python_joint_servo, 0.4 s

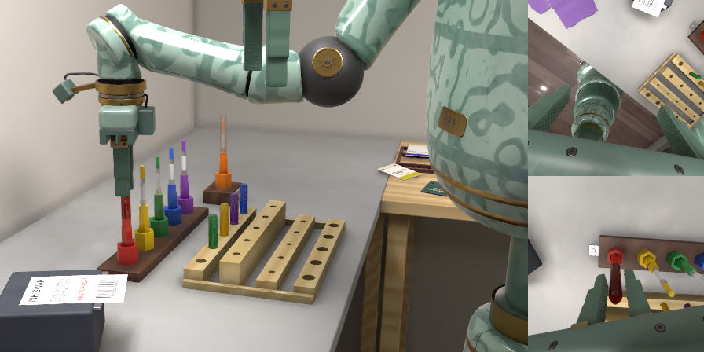R joints 35 -10 28 76 111 127 119, 492 -312 935, 0 -1 -100, -16 -99 1, 22. L joints 85 6 -84 102 124 -119 136, 346 -42 1139, 0 0 -100, 0 -100 0, 110. Torso joints 475. Base. Camera 506 709 1238, -20 -94 -28, -98 21 2
right.servo_j([0.619, -0.180, 0.495, 1.331, 1.941, 2.210, 2.082])
right.gripper.move(0.022)
left.servo_j([1.476, 0.105, -1.466, 1.787, 2.167, -2.082, 2.376])
left.gripper.move(0.110)
torso.move(0.475)
base.move(0.000, 0.000, 0.000)

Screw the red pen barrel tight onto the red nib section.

right.servo_j([0.575, -0.082, 0.348, 1.331, 2.064, 2.281, 1.306])
